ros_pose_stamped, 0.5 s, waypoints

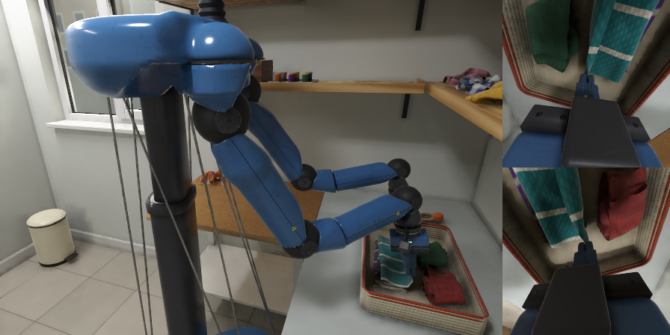R 578 -39 870, 18 -5 -98, 95 -26 19, 3. L 641 196 869, 17 -4 -98, -95 26 -18, 2. Base. Camera 184 -793 1460, -8 94 -35, 100 8 -2
right_pose: {position: {x: 0.5780, y: -0.0394, z: 0.8697}, orientation: {x: 0.792, y: 0.603, z: 0.057, w: 0.073}}
right_gripper: {position: 0.0028}
left_pose: {position: {x: 0.6410, y: 0.1958, z: 0.8691}, orientation: {x: -0.606, y: 0.791, z: -0.070, w: 0.055}}
left_gripper: {position: 0.0022}
base: {forward: 0.0000, left: 0.0000, turn_left: 0.000}

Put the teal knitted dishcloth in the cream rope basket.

right_pose: {position: {x: 0.5611, y: -0.0349, z: 0.8607}, orientation: {x: 0.793, y: 0.604, z: 0.045, w: 0.058}}
right_gripper: {position: 0.0055}
left_pose: {position: {x: 0.6237, y: 0.2004, z: 0.8599}, orientation: {x: -0.607, y: 0.792, z: -0.056, w: 0.042}}
left_gripper: {position: 0.0000}
